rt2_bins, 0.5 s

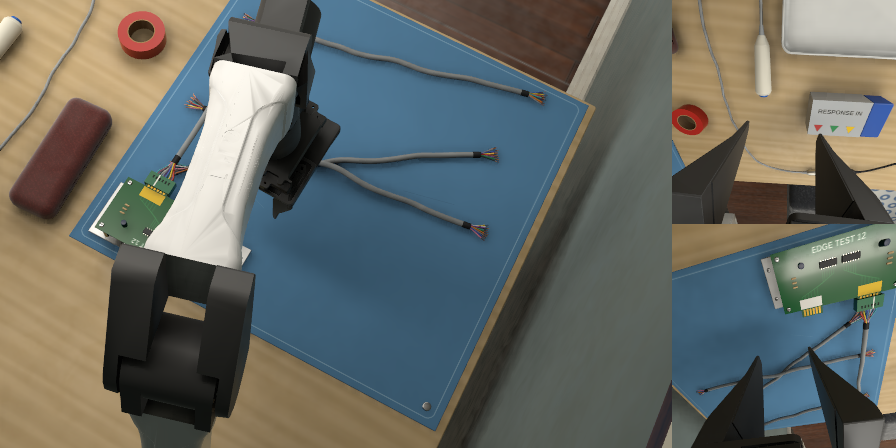R 369 -150 103, 9 1 -100, -12 99 -1, 52. L 399 291 109, 7 -2 -100, 0 100 -2, 75. Camera 98 -389 989, 32 16 -93, 60 -80 7

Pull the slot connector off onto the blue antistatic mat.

0 111 199 108 126 116 143 77 128 128 128 128 128 128 0
